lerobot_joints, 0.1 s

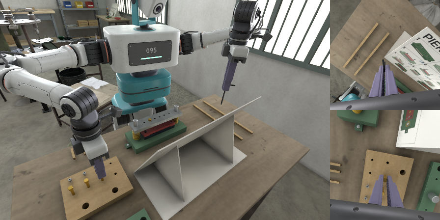R joints 99 58 -100 100 -86 87 -58, 467 -308 67, 0 0 -100, 98 17 0, 11. L joints 117 47 -89 105 113 -104 -63, 411 212 238, 1 0 -100, 83 -56 1, 4. Torso joints 310. Base. Camera 836 -284 539, -72 38 -58, 44 90 4
{"right_j1.pos": 98.8, "right_j2.pos": 57.7, "right_j3.pos": -99.5, "right_j4.pos": 100.2, "right_j5.pos": -86.0, "right_j6.pos": 87.2, "right_j7.pos": -58.1, "right_grip.pos": 9, "left_j1.pos": 116.6, "left_j2.pos": 47.2, "left_j3.pos": -89.5, "left_j4.pos": 104.9, "left_j5.pos": 112.7, "left_j6.pos": -104.0, "left_j7.pos": -63.5, "left_grip.pos": 3, "t1.pos": 309.9, "forward.pos": 0.0, "left.pos": 0.0, "turn_left.pos": 0.0}

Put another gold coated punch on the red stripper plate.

{"right_j1.pos": 100.9, "right_j2.pos": 57.6, "right_j3.pos": -98.0, "right_j4.pos": 100.2, "right_j5.pos": -84.2, "right_j6.pos": 90.2, "right_j7.pos": -57.8, "right_grip.pos": 0, "left_j1.pos": 116.6, "left_j2.pos": 47.2, "left_j3.pos": -89.5, "left_j4.pos": 104.9, "left_j5.pos": 112.7, "left_j6.pos": -104.0, "left_j7.pos": -63.5, "left_grip.pos": 0, "t1.pos": 310.0, "forward.pos": 0.1, "left.pos": 0.0, "turn_left.pos": 0.0}
